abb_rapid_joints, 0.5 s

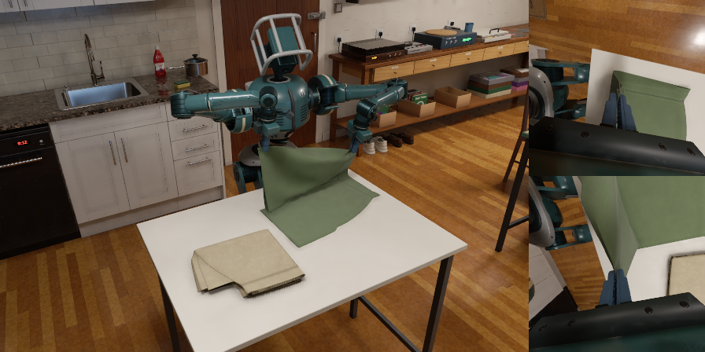R joints 128 54 -105 119 -53 99 -28, 320 -213 1071, -20 0 -98, 98 3 -20, 2. L joints 98 59 -93 127 111 -97 -21, 297 213 958, -29 0 -96, 96 1 -29, 4. Torso joints 354. Base. Camera 1622 -822 1722, -80 37 -47, 44 90 -3
T_ROB_R: MoveAbsJ [127.6,54.2,-105.0,118.7,-53.0,99.2,-27.9], vmax, fine, tool0;
T_ROB_R: g_MoveTo 2.4;
T_ROB_L: MoveAbsJ [98.1,58.8,-93.4,126.8,111.2,-96.6,-20.7], vmax, fine, tool0;
T_ROB_L: g_MoveTo 4.3;
Set_torso [354.1];
Set_base [0.0,0.0,0.0];

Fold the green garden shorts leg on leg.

T_ROB_R: MoveAbsJ [132.1,56.7,-104.0,123.6,-49.7,100.0,-24.6], vmax, fine, tool0;
T_ROB_R: g_MoveTo 0.0;
T_ROB_L: MoveAbsJ [99.6,60.8,-92.0,131.5,111.7,-96.5,-17.8], vmax, fine, tool0;
T_ROB_L: g_MoveTo 0.0;
Set_base [-0.1,0.0,0.0];
